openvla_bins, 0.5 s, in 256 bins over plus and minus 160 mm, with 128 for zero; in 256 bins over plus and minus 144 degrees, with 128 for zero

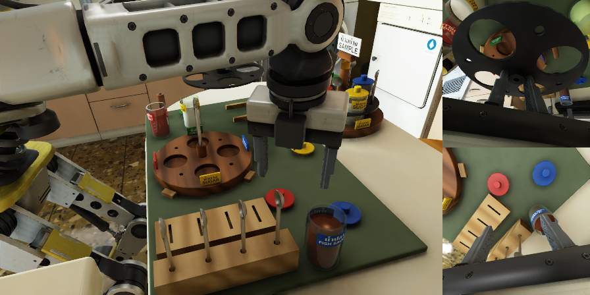R 102 35 412, 11 78 61, 92 15 -36, 76. L 3 -190 670, -14 98 13, 88 18 -43, 27. Base. Camera 400, -8 -84 -53

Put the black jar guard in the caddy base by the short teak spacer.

153 158 109 125 133 133 176 90 159 57 128 128 128 39 128 128 128
